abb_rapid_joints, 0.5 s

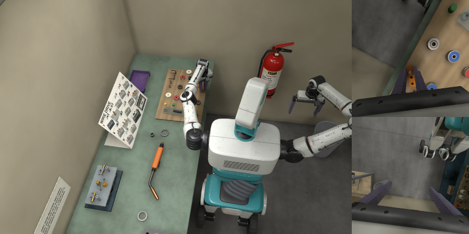R joints -16 128 24 112 -55 81 -147, 382 -336 219, 0 0 -100, 0 100 0, 128. L joints 79 19 -66 35 68 -92 50, 641 277 27, 0 0 -100, -61 79 0, 22. Torso joints 307. Base. Camera -687 108 1600, 55 17 -82, 19 -98 -7
T_ROB_R: MoveAbsJ [-16.1,127.6,24.4,112.0,-55.0,80.7,-147.5], vmax, fine, tool0;
T_ROB_R: g_MoveTo 128.0;
T_ROB_L: MoveAbsJ [78.8,19.2,-66.3,34.6,67.7,-92.3,50.4], vmax, fine, tool0;
T_ROB_L: g_MoveTo 22.3;
Set_torso [307.0];
Set_base [0.0,0.0,0.0];

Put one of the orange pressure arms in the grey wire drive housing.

T_ROB_R: MoveAbsJ [-16.0,127.5,24.4,112.1,-55.0,80.7,-147.4], vmax, fine, tool0;
T_ROB_L: MoveAbsJ [79.9,24.2,-68.2,43.2,70.9,-95.2,53.5], vmax, fine, tool0;
T_ROB_L: g_MoveTo 0.0;
Set_base [-0.1,0.0,0.0];
